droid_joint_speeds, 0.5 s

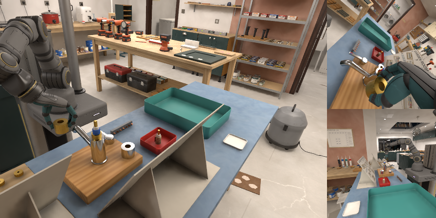R joints 50 24 13 80 31 85 -107, 437 -188 204, 1 -1 -100, 44 90 0, 33, tips 13 16 104, 20 61 105, 5 62 106. Torso joints 548. Base. Camera 991 -430 560, -52 72 -47, 79 61 6

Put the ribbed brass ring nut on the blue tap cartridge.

[-0.42, 0.47, 0.19, -0.88, -0.28, 0.64, -0.17, 0.77, 0.000, 0.000, 0.000, 0.000, 0.000, 0.000, 0.000, 0.000, 0.000, 0.000, 0.000, 0.000, 0.000]
